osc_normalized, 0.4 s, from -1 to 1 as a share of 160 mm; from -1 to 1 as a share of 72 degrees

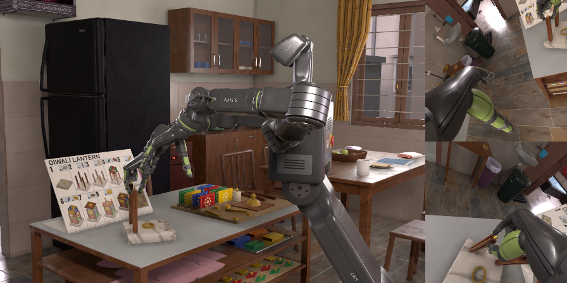R 586 94 188, 1 7 -100, 81 59 5, 11, tips 15 29 124, 15 65 126, 7 44 64, -10 42 57, -22 42 52. L 314 400 325, 0 0 -100, -100 0 0, 96, tips 15 12 123, 21 -106 124, 4 -106 125, -13 -107 122, -28 -104 102. Base. Camera -229 1595 574, 33 -94 -12, -94 -33 1

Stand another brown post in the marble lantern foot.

[-0.114, -0.455, 0.150, -0.004, 0.009, -0.184, 0.70, 0.000, 0.010, 0.000, 0.000, 0.000, 0.000, -0.006, -0.002, 0.034, 0.001, -0.003, 0.029, 0.007, -0.016, 0.031, -0.002, 0.000, 0.001, 0.000, 0.000, 0.000, -1.00, 0.000, 0.000, 0.000, 0.000, 0.000, 0.000, 0.000, 0.000, 0.000, 0.000, 0.000, 0.000, 0.000, 0.000, 0.000, 0.000, 0.000, 0.000]
